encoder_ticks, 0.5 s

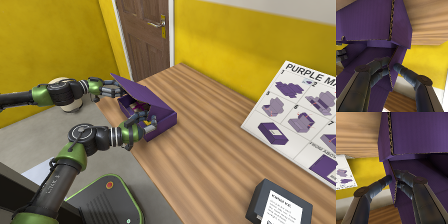R joints -47 -31 117 -79 -70 -10, 439 -91 939, 92 29 -27, -30 95 0, 0, tips 0 -7 144, 12 8 147, -12 6 146. L joints -17 -38 121 -79 -29 -16, 437 136 943, 83 -48 -27, 50 87 0, 4, tips 0 12 144, 12 -11 148, -12 -8 146. Torso joints 661. Base. Camera 247 -448 1371, 42 56 -71, 78 -63 -3
1510,1699,3377,1147,1249,1935,0,0,-7,144,12,8,147,-12,6,146,1849,1610,3427,1147,1723,1863,4,0,12,144,12,-11,148,-12,-8,146,661,0,0,2048

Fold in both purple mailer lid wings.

1513,1700,3375,1152,1254,1930,0,0,6,138,12,-13,136,-12,-3,141,1928,1543,3577,1534,1685,1410,73,0,50,145,12,-48,146,-12,-48,146,661,0,0,2048
